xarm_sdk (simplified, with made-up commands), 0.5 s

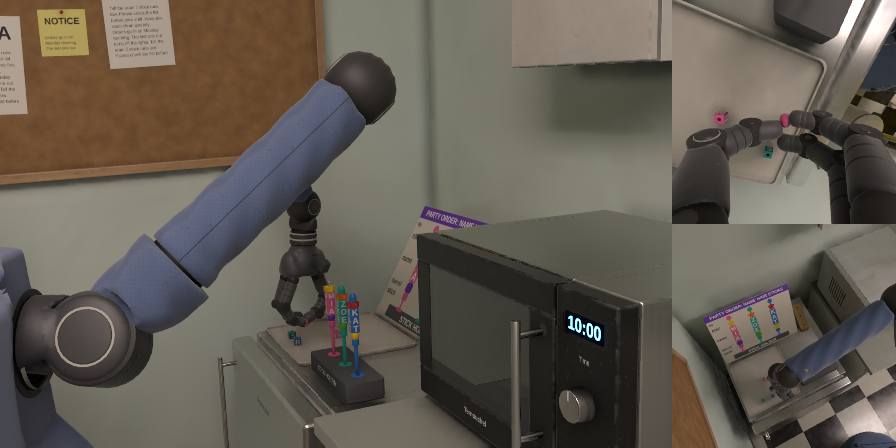R 652 -501 67, -2 5 -100, -60 80 6, 0, tips 0 -13 159, 15 15 161, -15 3 157. Base. Camera -1040 -618 597, 98 2 -18, 1 -100 -5
arm.set_servo_cartesian([652.2, -501.2, 66.8, 176.8, 0.8, -142.9])
arm.set_gripper_position(0)
arm.move_thumb(0.0, -13.2, 159.1)
arm.move_index(15.2, 14.6, 161.2)
arm.move_middle(-15.2, 2.8, 156.8)
base.move(0.0, 0.0, 0.0)

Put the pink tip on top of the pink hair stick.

arm.set_servo_cartesian([593.2, -533.1, 179.5, 177.1, 0.6, -167.2])
arm.move_thumb(0.0, -5.2, 153.7)
arm.move_index(15.2, 3.8, 156.3)
arm.move_middle(-15.2, 2.5, 156.7)
